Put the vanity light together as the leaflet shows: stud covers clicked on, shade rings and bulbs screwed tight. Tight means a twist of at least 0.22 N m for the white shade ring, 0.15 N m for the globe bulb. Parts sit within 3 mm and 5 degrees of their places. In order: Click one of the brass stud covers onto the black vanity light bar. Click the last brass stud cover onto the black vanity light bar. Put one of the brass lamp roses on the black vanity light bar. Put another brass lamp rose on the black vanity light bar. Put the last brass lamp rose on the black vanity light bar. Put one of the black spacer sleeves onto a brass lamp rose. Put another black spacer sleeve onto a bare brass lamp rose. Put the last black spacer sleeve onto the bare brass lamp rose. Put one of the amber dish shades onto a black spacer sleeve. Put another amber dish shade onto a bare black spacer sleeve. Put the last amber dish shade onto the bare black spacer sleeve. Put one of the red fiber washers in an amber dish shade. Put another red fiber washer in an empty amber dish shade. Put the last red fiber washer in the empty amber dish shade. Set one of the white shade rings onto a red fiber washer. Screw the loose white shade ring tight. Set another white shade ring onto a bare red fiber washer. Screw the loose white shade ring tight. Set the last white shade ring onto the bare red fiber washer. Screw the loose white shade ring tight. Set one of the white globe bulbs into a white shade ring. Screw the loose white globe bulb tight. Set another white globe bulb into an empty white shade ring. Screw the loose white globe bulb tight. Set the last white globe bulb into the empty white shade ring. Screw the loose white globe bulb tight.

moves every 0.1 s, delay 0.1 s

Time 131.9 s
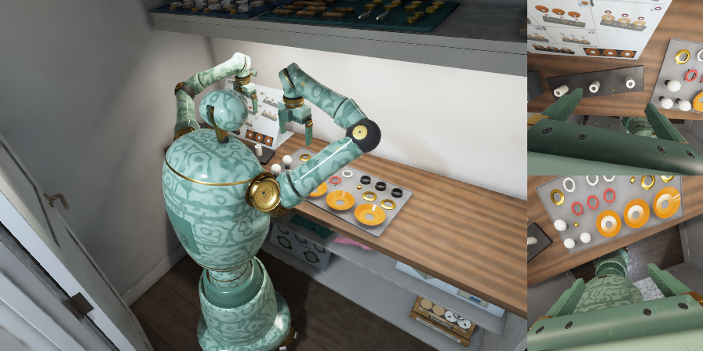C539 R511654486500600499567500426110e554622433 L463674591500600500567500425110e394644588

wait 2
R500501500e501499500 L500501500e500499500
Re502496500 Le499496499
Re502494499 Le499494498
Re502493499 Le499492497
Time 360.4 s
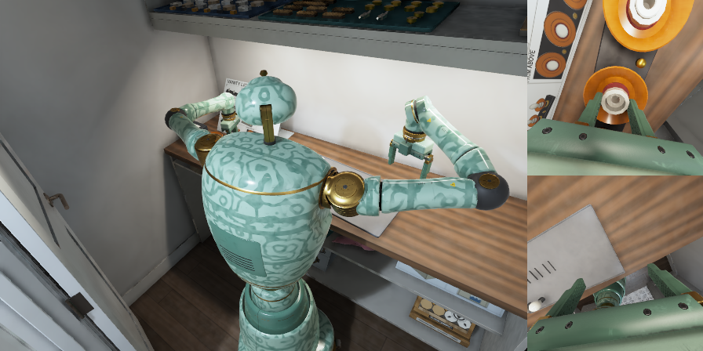C539 R599677456499600498556499417110e615639388 L438718593500600500459500409045e394651537

L500503500
L500501500
hold
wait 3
L500501500500519499500
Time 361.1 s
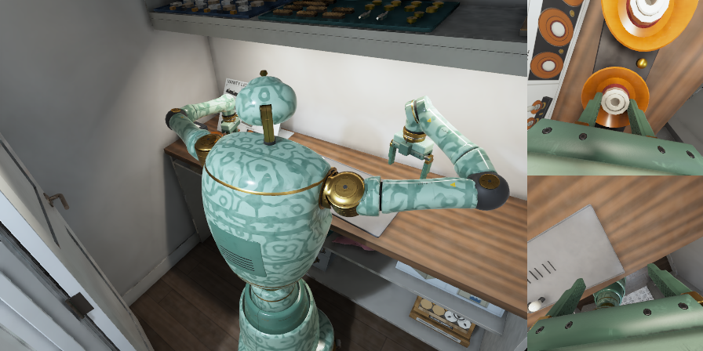C539 R599677456499600498556499417110e615639388 L438720593500600500459500409045e394651537

L500501500501539499500
L500501500501548499500
L500501500501549499500
L500501500501549499500e498500498
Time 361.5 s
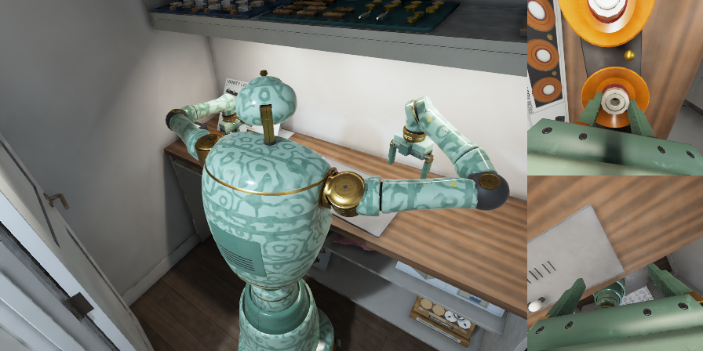C539 R599677456499600498556499417110e615639388 L438720593499600500423499436045e394652537

L500500500501549498500
L500500500500549498500
L499500500500548498500
L499500500500548498500
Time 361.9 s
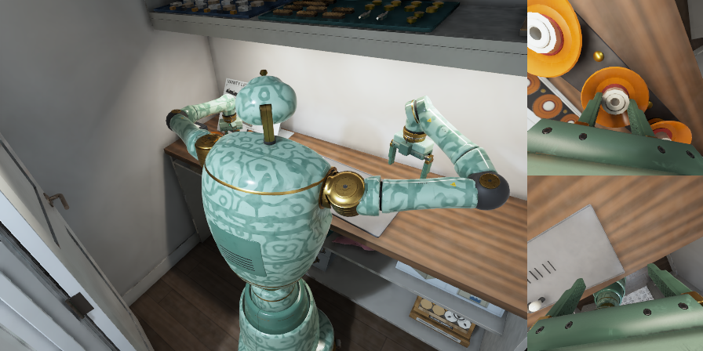C539 R599677456499600498556499417110e615638388 L438720593499600500400499503045e394653537

L499500500500548498500
L499500500500548498500
L499500500500545498510e498499499
L499500500499529498509
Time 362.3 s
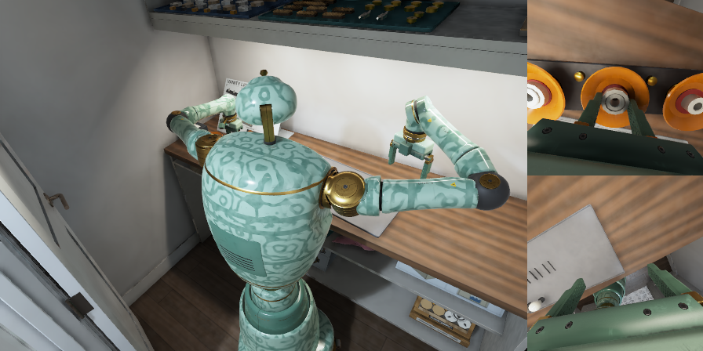C539 R599677456499600498556499417110e615638388 L439720593498600500426499568045e394654537

hold
hold
L500499499500496499500
L500499500500477500500
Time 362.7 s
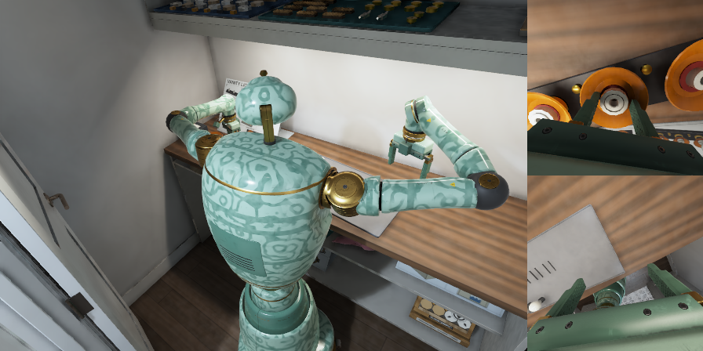C539 R599677456499600498556499417110e615639388 L438720593500600500446500584054e394654537

L500499500500457500500
L501499500500446500500
L500499499500444501500
L500500499499445501500
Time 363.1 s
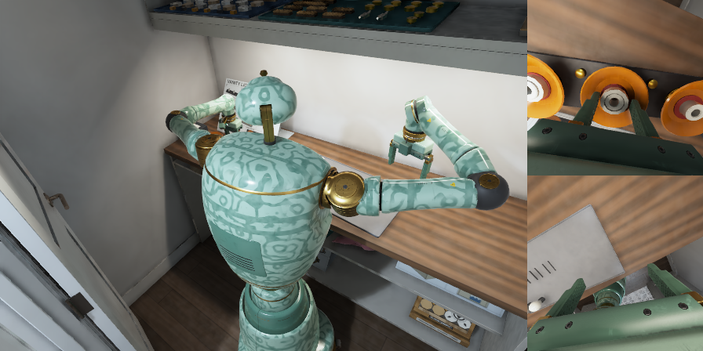C539 R599677456499600498556499417110e615639388 L438720593500600500411500545054e393653537

L500500499499445500500e501495501
L500500500500445500500
L500499500500445501500
L500500499499445501500
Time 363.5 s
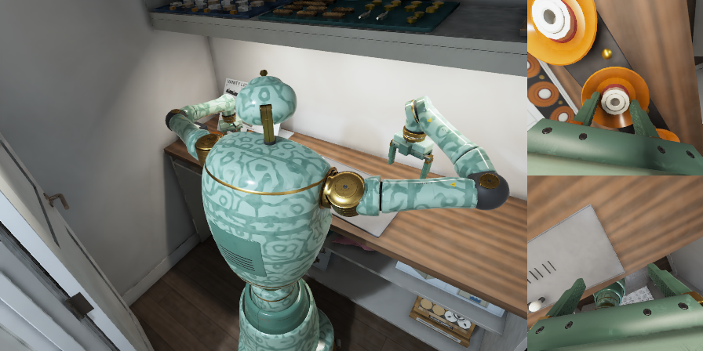C539 R599677456499600498556499417110e615639388 L439720593500600500406500465054e394652537

L500500499499444500500
L500500500500444500500
L499499500500445501500
L500499499499445501500e501495501
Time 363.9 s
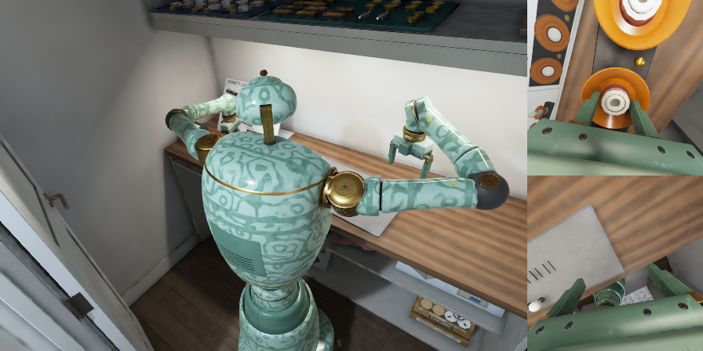C539 R599677456499600498556499417110e615639388 L438720593500600500462500408054e394652537

L500499499499445500500
L500499500499444500500
L499500500499444500500
L500500500500445501500
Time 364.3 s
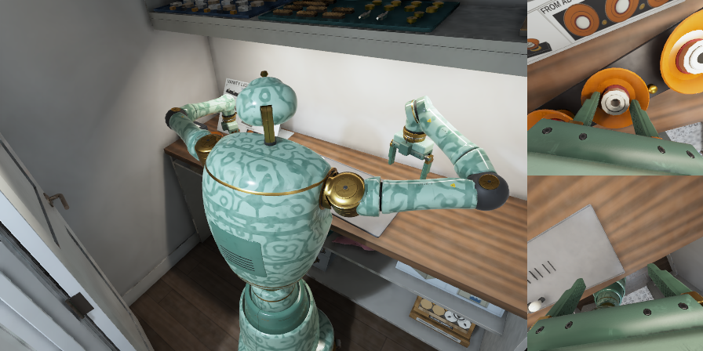C539 R599677456499600498556499417110e615639388 L439720593500600500542500409054e394650537

L500500499500445501500e501493500
L500500499499445500500
L500499500499444500500
L499500500499444501500
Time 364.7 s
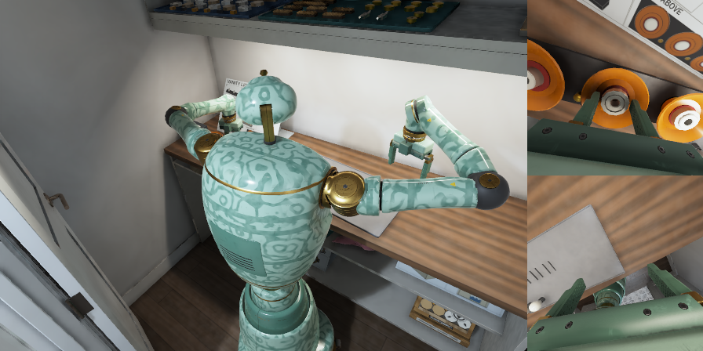C539 R599676456499600498556499417110e615638388 L439720593500600500595500468054e394648537

L500499500500445501500
L500499499500445500500
L500499499500445500500
L500500499499445500500
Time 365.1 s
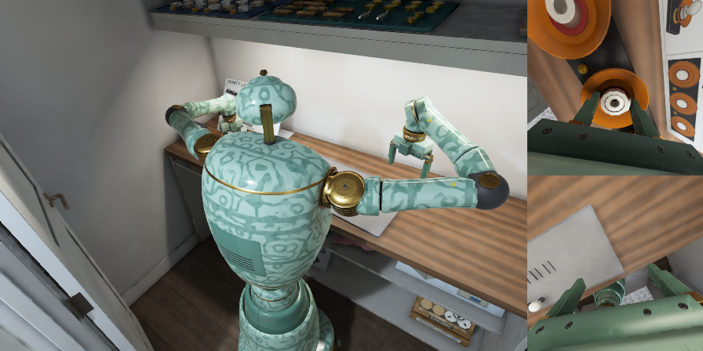C539 R599677456499600498556499417110e615638388 L439720593500600500587500548054e394648538

L500500500499445500500e502495502
L500499500500444501500
L500499500500448501500
L500499499500467500500
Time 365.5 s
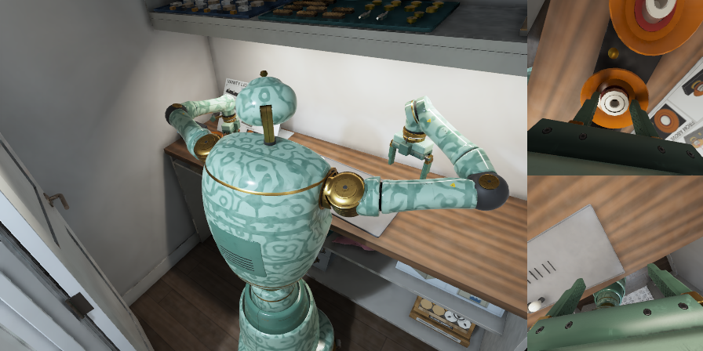C539 R599677456499600498556499417110e615639388 L438720593500600500524500597054e395646538

hold
hold
L500500500500500500485
hold
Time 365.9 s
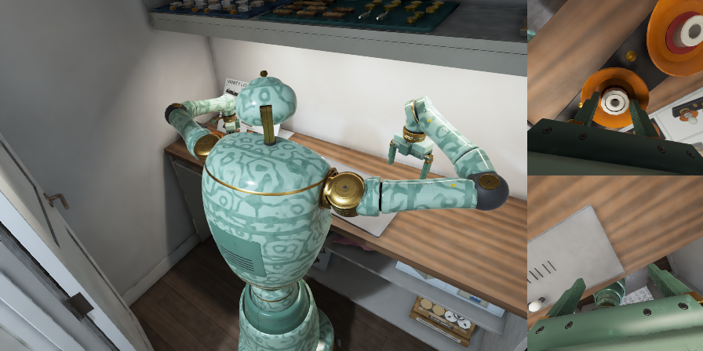C539 R599677456499600498556499417110e615639388 L439720593500600500495500600054e395646538

hold
hold
L499500500500504500500
L499500500500523500491
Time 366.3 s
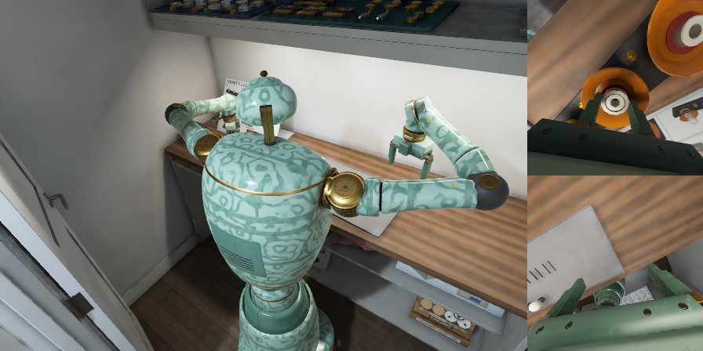C539 R599677456499600498556499417110e615639388 L439720593500600500495500600045e395646538

L499500500500544500500
L500500500500554499500e500502500
L500500500501556499500
L500500500501556499500
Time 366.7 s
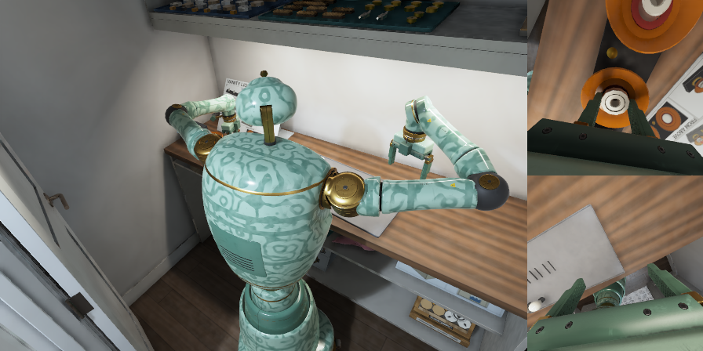C539 R599677456499600498556499417110e615639388 L439720593500600500547500588045e395647538

L500500500501556499500
L500500500501556499500e499500499
L500500501501556498500
L500500501501556498500
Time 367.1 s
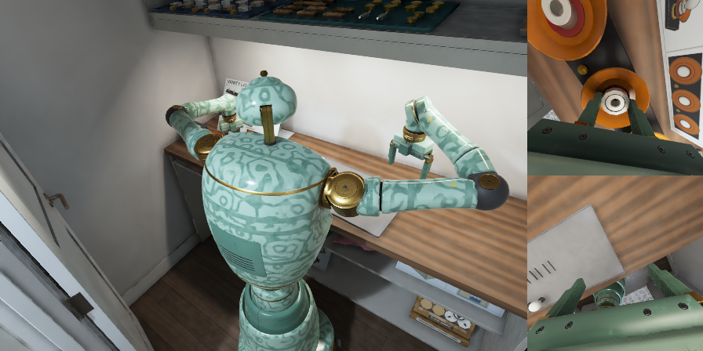C539 R599677456499600498556499417110e615639388 L439720593499600500597501525045e395648538

L500500501501556498500
L500500501500556498500
L500500500500556498500
L500500500500556498500
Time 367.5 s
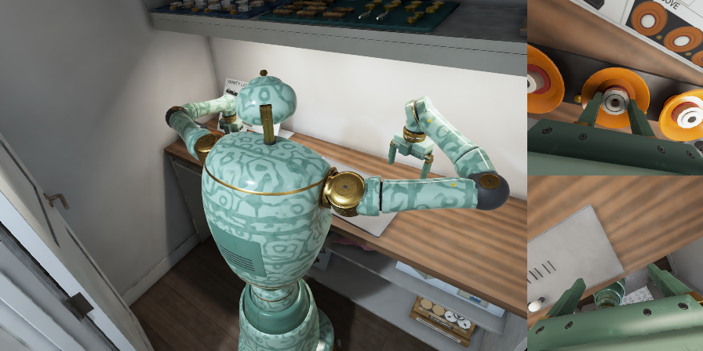C539 R599677456499600498556499417110e615638388 L438720593499600500584501445045e394649538

L500500500499556498500
L500499500499556499500e501500501
L500499500500556499500
L500499500500556499500
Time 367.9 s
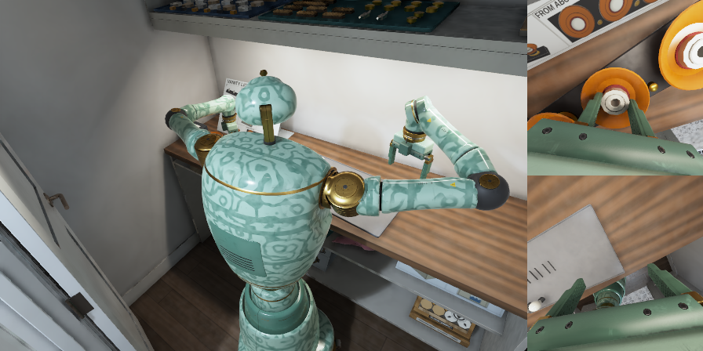C539 R599677456499600498556499417110e615639388 L438721593500600501516501401045e394651537

L500499500500556499500
L500499500500556500500
L500499500500555500500
L500499500501556499500e500500500
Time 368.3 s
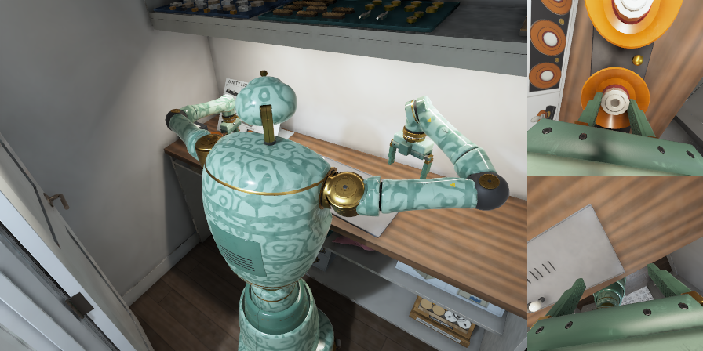C539 R599677456499600498556499417110e615639388 L438721593500600500438500421045e394652537

L500499500501556499500
L500499500501556499500
L500499500501556499500
L500499500501556499500
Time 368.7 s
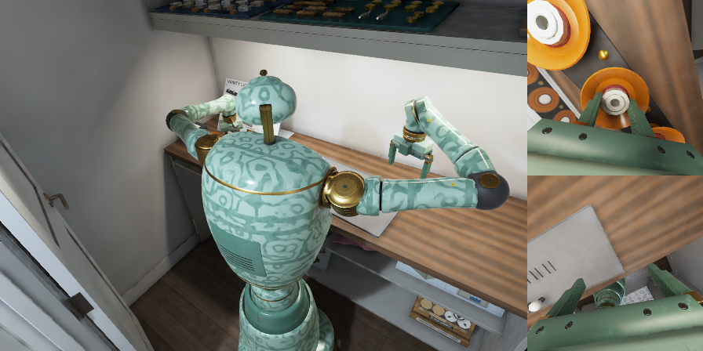C539 R599677456499600498556499417110e615638388 L438721593499600500400499492045e394653537

L500499500500556498500
L500499500500556498500e499500500
L500499500500552498500
L500499500500533499500
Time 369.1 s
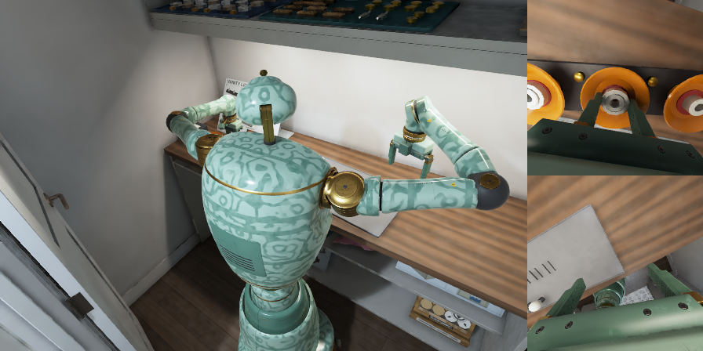C539 R599677456499600498556499417110e615639388 L439721593499600500427499569045e394654537

hold
hold
hold
L500499500499500499510
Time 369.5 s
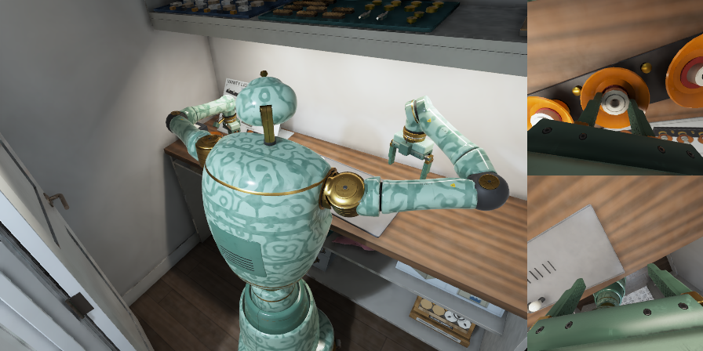C539 R599677456499600498556499417110e615639388 L439721593499600500450499587045e393654537

L500499500499500499508
hold
L500500500500500500500
L500500500500488500500
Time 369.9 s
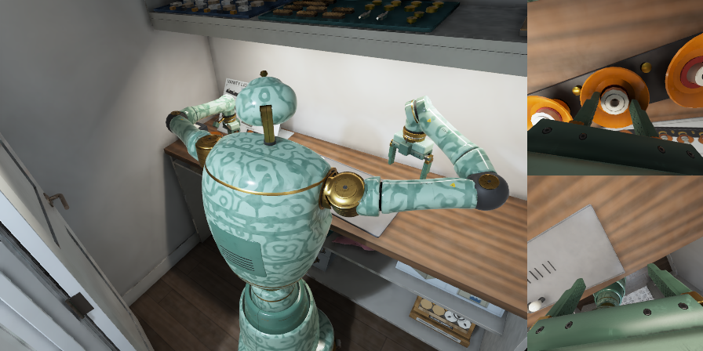C539 R599677456499600498556499417110e615639388 L439721593500600500450500587053e393654537

L500500499500466500500
L500499499499450500500
L499499499499445501500
L500500500499444501500e501495500
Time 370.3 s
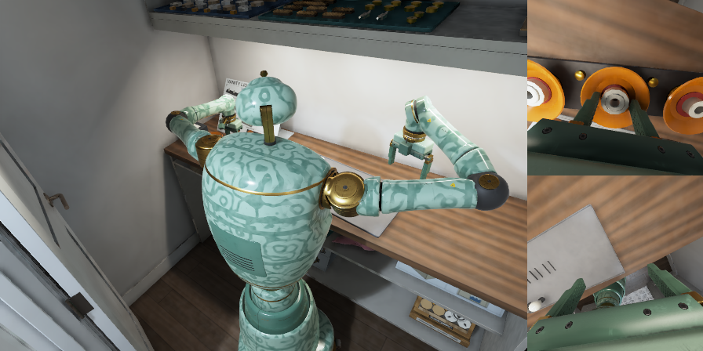C539 R599677456499600498556499417110e615639388 L439721593500600500413500550053e393654537

L500500500500445501500
L500499500500445500500
L499500499500444500500
L499500499499444501500
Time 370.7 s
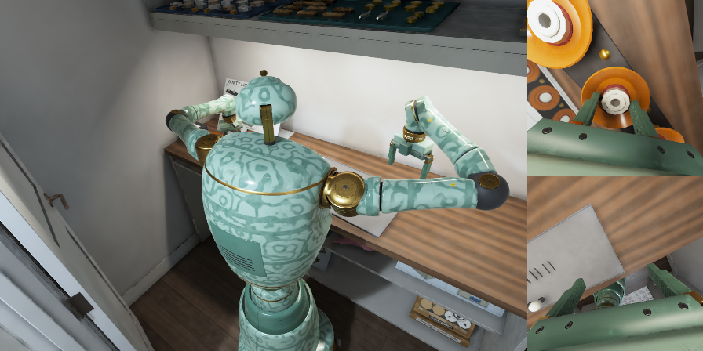C539 R599677456499600498556499417110e615639388 L439721593500600500405500470053e394652537

L500500499499445501500
L501499500500445500500e501495501
L500499500500445500500
L500499499499445501500
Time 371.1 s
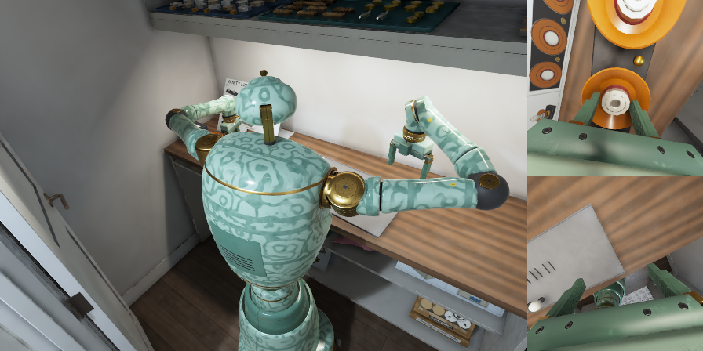C539 R599677456499600498556499417110e615639388 L439721593500600501457501410053e394652537

L500500499499444501500
L500500500499444500500
L499499500500444500500
L499499499500445501500e500495500
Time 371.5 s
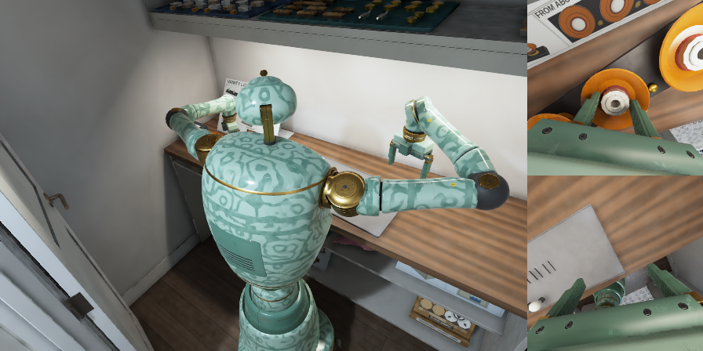C539 R599677456499600498556499417110e615639388 L439721593500600500537500407053e394651537

L500500499499445501500
L500500500499444500500
L500500500500445500500
L500499500500445500500
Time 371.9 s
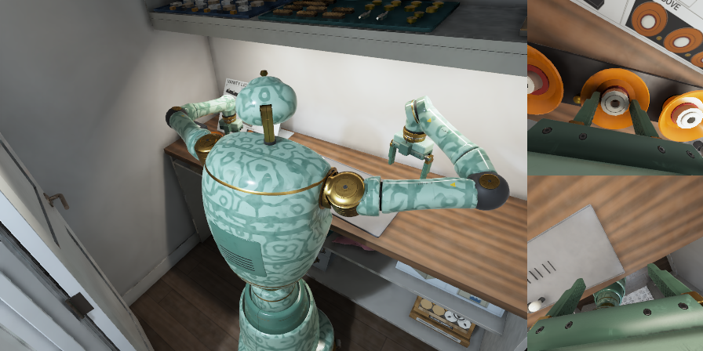C539 R599677456499600498556499417110e615639388 L439721593500600500593500464053e394649538

L500499499499444500500e501496501
L500499499499445500500
L500499500499445501500
L500500500500445501500
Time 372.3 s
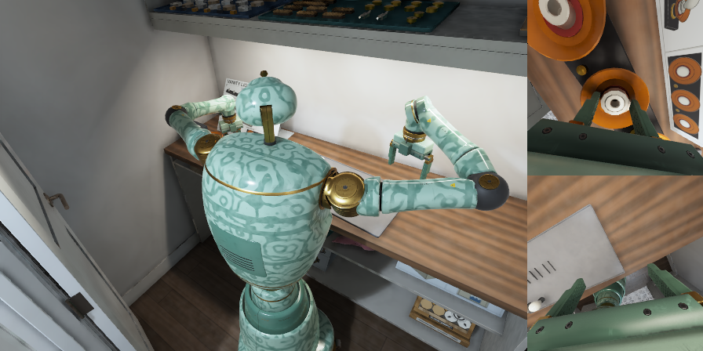C539 R599677456499600498556499417110e615639388 L439721593500600500590500544053e394648538

L499500499500445501500e501493500
L500500499500444500500
L500499500500444500500
L499500500499457500500
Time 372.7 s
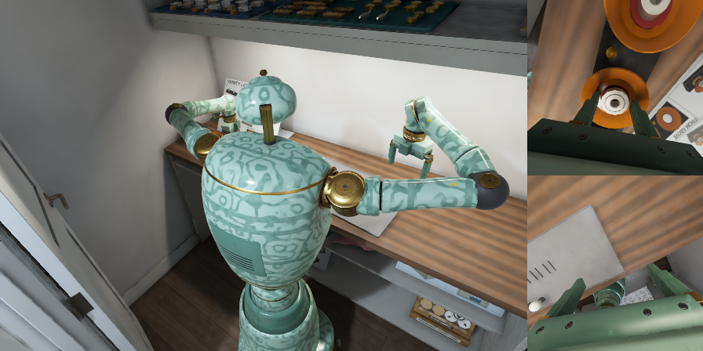C539 R599677456499600498556499417110e615638388 L439721593500600500529500596053e395646538

L500499500500479500500
hold
L499499499500500500500
L499500499500501500485
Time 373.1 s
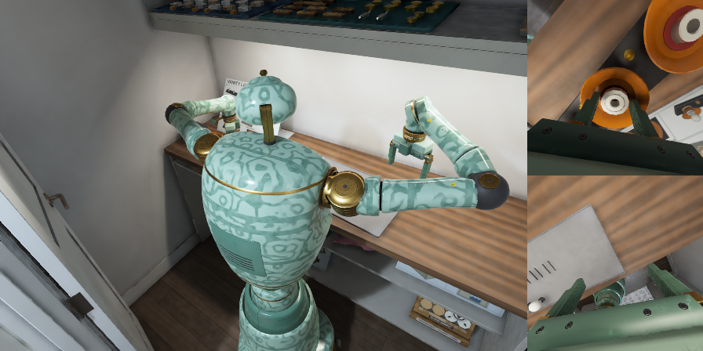C539 R599677456499600498556499417110e615638388 L439721593500600500500500600053e395646538

L500500500
L500500500500500500500
hold
L500500500500512500492
L500500500500534500500
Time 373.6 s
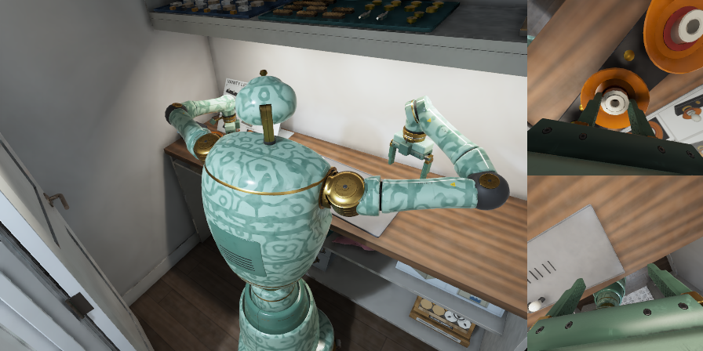C539 R599677456499600498556499417110e615638388 L438721593500600500500500600045e395646538

L500500500501550499500
L500500500501555499500
L500500500501556499500
L500500500501555499500e499502500
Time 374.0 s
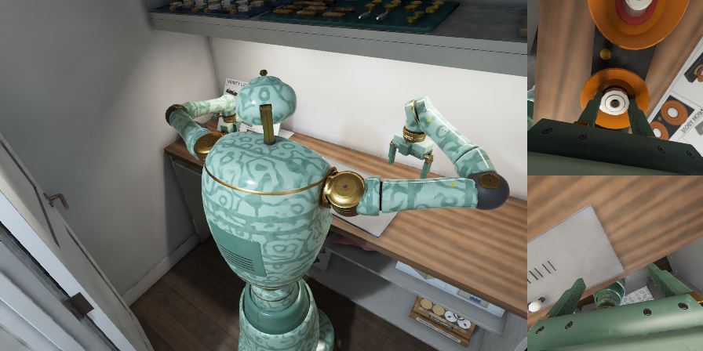C539 R599677456499600498556499417110e615638388 L438721593500600500560500580045e395647538

L500500500501555499500
L500500500501556498500
L500500500501556498500
L500500500500555498500
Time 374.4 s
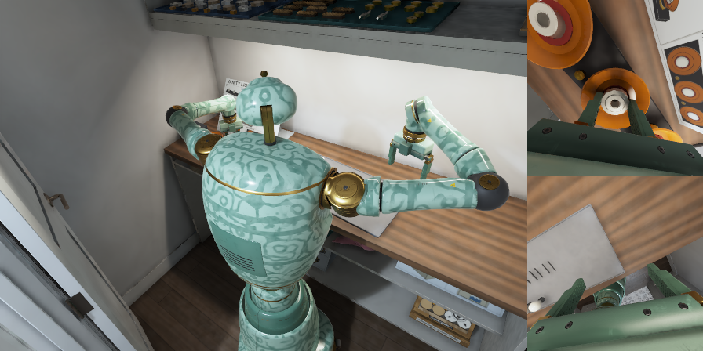C539 R599677456499600498556499417110e615639388 L438721593499600500599501511045e395649538

L500500500500555498500e500500500
L500500500500555498500
L500500500500556499500
L500500500500555499500
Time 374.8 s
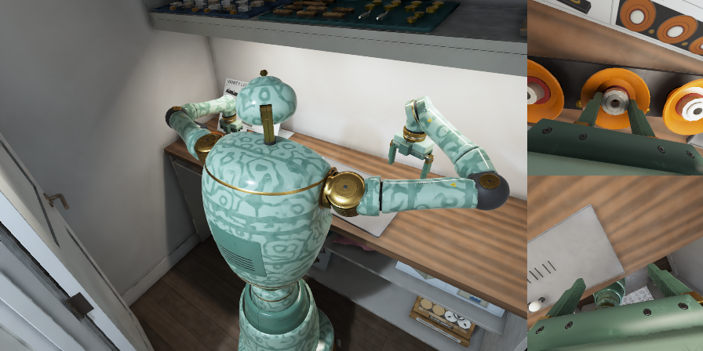C539 R599677456499600498556499417110e615638388 L439721593500600501576501435045e394649537

L500500500500555499500
L500500500500556499500
L500500500500556499500
L500500500500555500500e501500501
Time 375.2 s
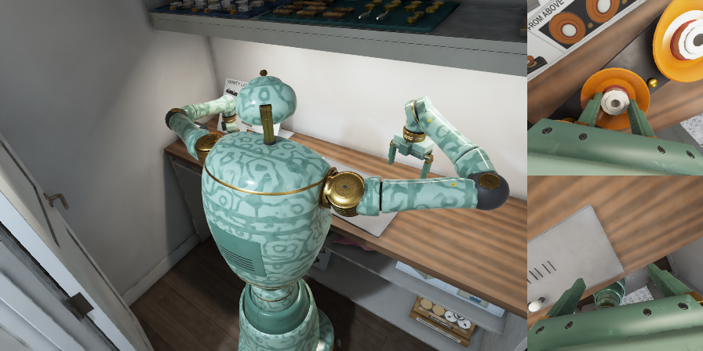C539 R599677456499600498556499417110e615638388 L439721593500600500504500400045e394651537

L500500500500555500500
L500500500501556500500
L500500500501556499500
L500499500501556499500
